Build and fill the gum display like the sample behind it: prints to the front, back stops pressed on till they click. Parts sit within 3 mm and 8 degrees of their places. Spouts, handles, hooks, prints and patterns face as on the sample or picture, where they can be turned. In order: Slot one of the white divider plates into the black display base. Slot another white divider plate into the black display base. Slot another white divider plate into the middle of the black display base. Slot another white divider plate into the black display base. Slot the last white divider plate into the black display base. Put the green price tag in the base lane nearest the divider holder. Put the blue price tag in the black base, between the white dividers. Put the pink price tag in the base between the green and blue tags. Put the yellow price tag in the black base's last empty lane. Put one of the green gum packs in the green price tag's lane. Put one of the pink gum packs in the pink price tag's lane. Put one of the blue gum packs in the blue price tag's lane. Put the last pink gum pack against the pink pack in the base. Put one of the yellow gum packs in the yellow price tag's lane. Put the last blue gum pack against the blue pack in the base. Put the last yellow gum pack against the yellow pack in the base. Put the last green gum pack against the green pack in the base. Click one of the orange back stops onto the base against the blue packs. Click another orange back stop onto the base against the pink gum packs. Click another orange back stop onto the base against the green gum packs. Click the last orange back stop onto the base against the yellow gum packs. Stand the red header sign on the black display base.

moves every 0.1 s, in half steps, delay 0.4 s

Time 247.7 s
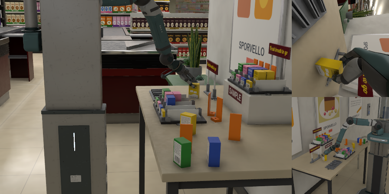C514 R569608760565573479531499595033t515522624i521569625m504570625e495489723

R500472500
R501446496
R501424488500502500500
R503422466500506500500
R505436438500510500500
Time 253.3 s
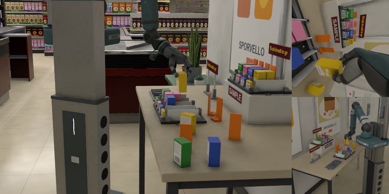C514 R537577655510574433599497512032t515523624i522569626m504570625e494451689

hold
hold
R502500501502500501500
hold
R500498500
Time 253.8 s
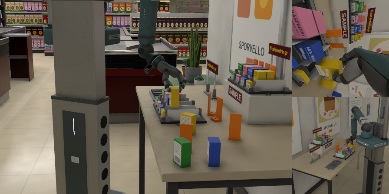C514 R533591653508573433600498510032t515523624i522569626m504570625e499462684

hold
hold
hold
hold
hold
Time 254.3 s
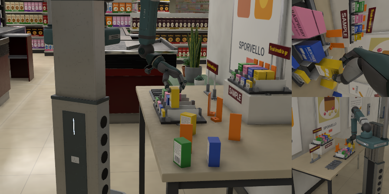C514 R533591653508574433600498510032t515523624i522569626m504570625e499462684

R500510500498500499500
R500522500
R500534500
R499542502
R497544501
R494542501i499494498
R494534501
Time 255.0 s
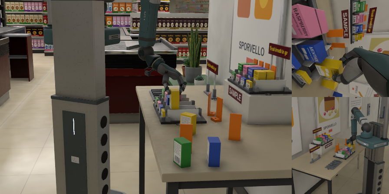C514 R534597653508573433600498510032t515523624i522569626m504570625e501466683

R496524502
R499512502
hold
hold
hold
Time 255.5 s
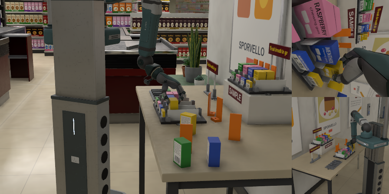C514 R533605653508573432600498509032t515523624i521569625m504570625e504476680

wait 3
Rt500504500i500497500m500499500
Rt499500500i500499500m500499500
Rt500498500i500502500m500502500
Rt500496500i500504500m500504500
Rt501496500i500505500m500505500
hold
Ri500503500
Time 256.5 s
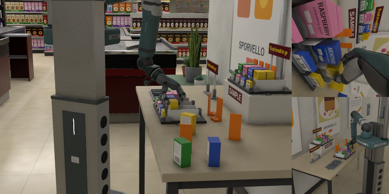C514 R532606653508573433600498509035t514521624i521571625m504571625e504477680

Rm500501500
R500490500m500501500
R500470500
R503448502500496507500
R508434506498488521500
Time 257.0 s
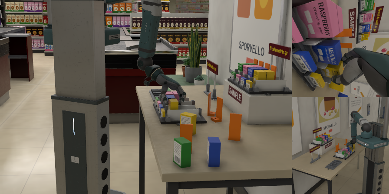C514 R532606653508573433600498509043t515518624i521576625m504575625e504477680

R516440513497476534500
R521460519497464548500
R526478519500458555500
R524486521501454556500
R525490524502450554500
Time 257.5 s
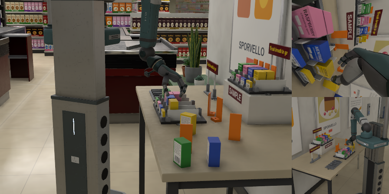C514 R535592655504573432596516522044t515517624i521576625m504576625e499461686

R525492524503448553500
R524494525506448549500
R522496524508446549500
R521498523512446547500
R521500523514448543500
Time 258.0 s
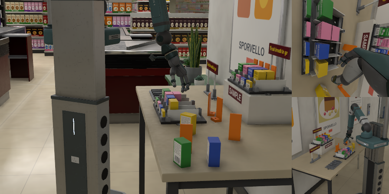C514 R540589660498573432564553555044t515517624i521576625m504576625e498452694

R517498521514456536500
R512500515511468527500
R506500509507480514500
R501500503503492507500
hold
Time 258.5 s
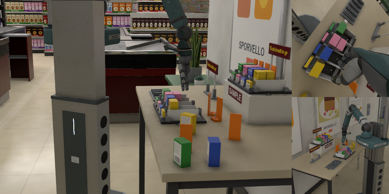C514 R546588667499580439504561579044t515517624i521576625m504576625e503456697

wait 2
R500500500500500500500
B500500502
B500500510
B500500526
B500500543
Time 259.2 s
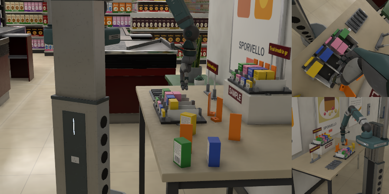C514 R547589667499581441496559581044t515517624i521576625m504576625e504458697

R501500503 B500500557
B500500565
R501500503 B501500567
B501500563
B501500553
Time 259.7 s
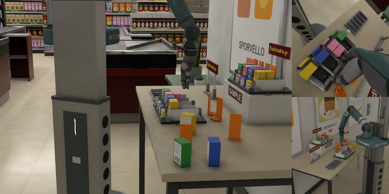C514 R550589678504581441489559580044t515517624i521576625m504576625e506458705

B501500539
R499500497 B501500520
R499500497 B499500506
R499500497 B495500500
B490500500
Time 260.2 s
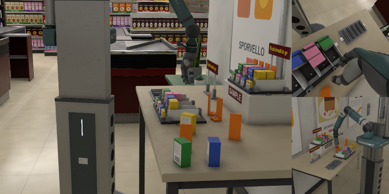C514 R556589705517581444471559576044t515517624i521576625m504576625e506458721

B484500500
B478500499
B472500499
B467500499
B462500499
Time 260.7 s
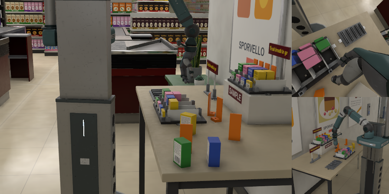C514 R555589706519581444469559575044t515517624i521576625m504576625e506458719

B458501500
B453501502
B449501505
B445501507
B441501507
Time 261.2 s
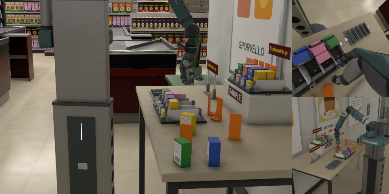C514 R554589692520581445467559574044t515517624i521576625m504576625e504458702

B438501509
B434500511
B432500513
B430500513
B428500513
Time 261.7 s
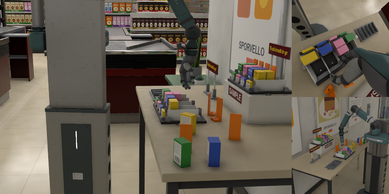C514 R552589666521581445466559573044t515517624i521576625m504576625e502458674

B426500514
B425500514
B424499515
B423499515
B424499513
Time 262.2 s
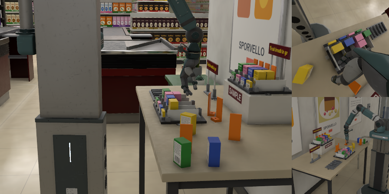C514 R551589635523581446462559572044t515517624i521576625m504576625e500458640

B425499512
B426499513
B427499513
B429499512
B431499512
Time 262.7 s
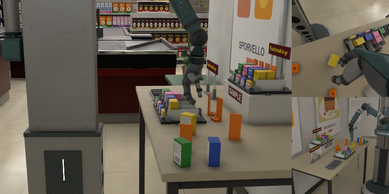C514 R551589597526581447458559570044t515517624i521576625m504576625e500458603

B433500511
B436500510
B440500511
B443499512
B447499510
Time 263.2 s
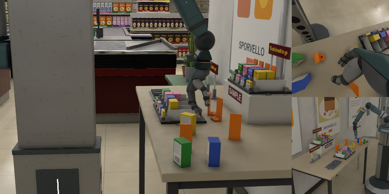C514 R552589568529581449456559568044t515517624i521576625m504576625e501458569

B451500508
B455500506
B461500507
B465500507
B470500506
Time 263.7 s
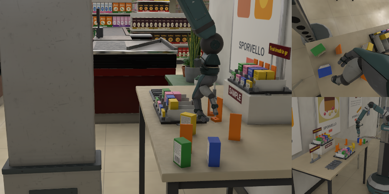C514 R555589540531581450453559566044t515517624i521576625m504576625e503458542

B475500505
B481500503
B487500502
B492500502
hold
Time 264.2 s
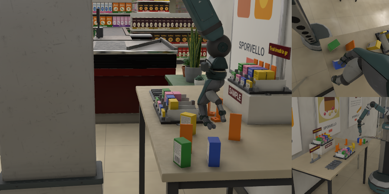C514 R557589525532581450452559565044t515517624i521576625m504576625e505458526

hold
hold
hold
hold
R501500506499488509500t500499500i500501500m500501500
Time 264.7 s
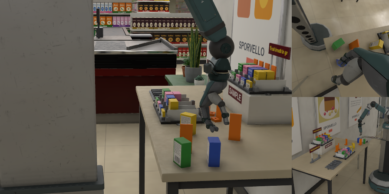C514 R557589522532581451451559565044t515517624i521576625m504576625e506458522

R500500514498474521500
R502500523498462535500
R504500529502452544500
R504504534506446549500
R504510534509446552500
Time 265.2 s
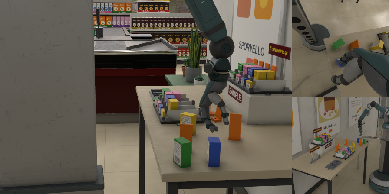C514 R557589523531583453442555559045t515517624i521577625m504577625e507460523

R502520533511450553500
R502528530513456549500
R501536524510470535500
R500538514507482522500
R498526506503492509500
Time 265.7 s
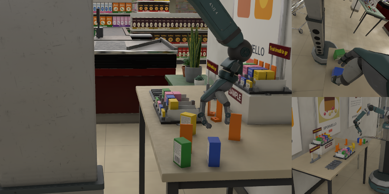C514 R557590531513593466407523528045t515517624i521577625m504577625e514481529

hold
hold
hold
hold
hold
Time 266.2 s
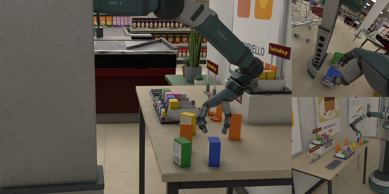C514 R557598535496596473400498508045t515517624i521577625m504577625e516500532

hold
R501518498503498499500
R503536499506494499500
R503544499
R500538500
R500522500
hold
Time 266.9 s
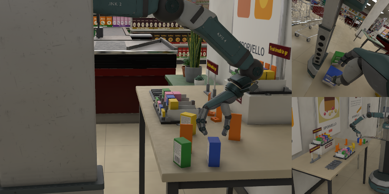C514 R557602535497597475400499507045t515517624i521577625m504577625e516502532

hold
hold
hold
hold
hold
R499500502
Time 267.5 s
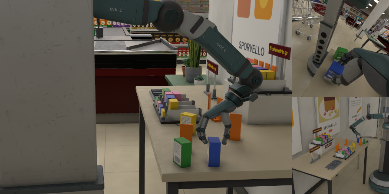C514 R557607535497597476400499506045t515517624i521577625m504577625e516508532

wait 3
Rt500505500i500495500m500495500
hold
Rt500505500i500495500m500495500
Rt500504500i500495500m500495500
Rt500504500i500495500m500495500
Rt500501500i500497500m500495500
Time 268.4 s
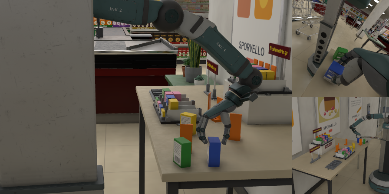C514 R557607535497597475400499506039t515520624i521573625m504574625e516508532

Rt500503499m500500499
Rt501508498i500496499m500499499
Rt501509498
Rt501509499i500495499m500497500
R498488499m500497499
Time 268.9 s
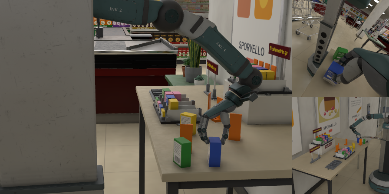C514 R557607535497597475400499506033t515521625i521570626m504569626e516508532

R498466499
R500436500i500494499
R500410500
R503402502494508494500
R504414508482524483500
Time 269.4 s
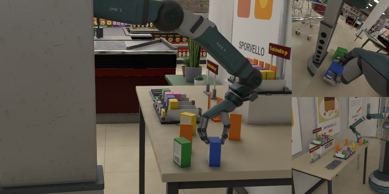C514 R557605535497597475400499506032t515523624i521570626m504570625e516504532

R508436513472542474500
R511460517469554467500
R513476516468560465500
R516484516471564464500
R517490514476566465500
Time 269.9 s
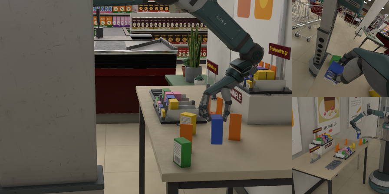C514 R558582536503593465403512522032t515523625i521569626m504570625e513482532

R516492513480568465500
R516492513484570466500
R517492511488570468500
R517494511489572469500
R518494509493572471500
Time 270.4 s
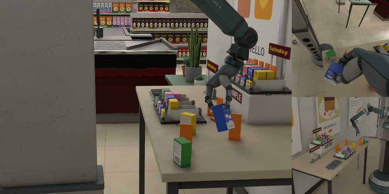C514 R562578540503580440439549562032t515523625i521569626m504570625e510474534

R519494511497572472500
R518494509500574471500
R516494508503574473500
R516494508507574476500
R516496508509574475500
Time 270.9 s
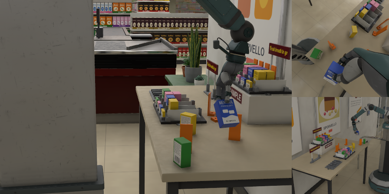C514 R566576543483576438504564577032t515523625i521569626m504570625e508467532

R514496507514574476500
R513494506516574477500
R513496506519572479500
R511498505522572478500
R511496505526572479500
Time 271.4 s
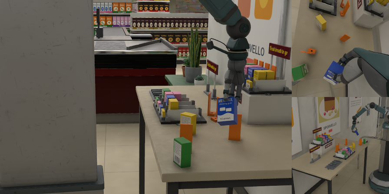C514 R570575546467585458560553560032t515523625i521569626m504570625e505460530

R508496506528570480500
R508498506529566481500
R507500504528554483500
R505500503522542488500
R502500501514526493500
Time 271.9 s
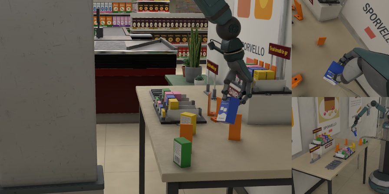C514 R573575550472596504596528509032t515523625i521569626m504570625e501453527

hold
hold
R500500500500500500500
hold
B503500501
